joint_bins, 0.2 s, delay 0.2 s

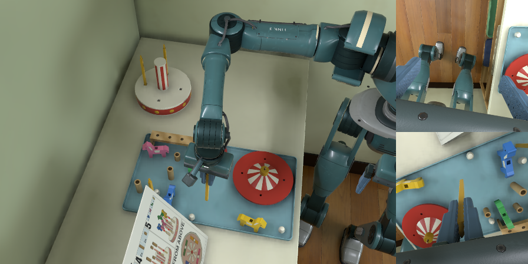R joints 95 78 -99 97 -90 86 14, 421 -453 964, 0 -1 -100, 9 -100 1, 7. L joints 100 8 -86 102 -79 94 -85, 350 -47 1060, 0 0 -100, 0 -100 0, 110. Torso joints 415. Base. Camera 877 -272 1870, -53 -24 -82, -40 91 -1

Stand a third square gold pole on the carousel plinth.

130 159 137 138 128 139 104 1 128 128 128 128 128 128 128 255 128 128 128 128
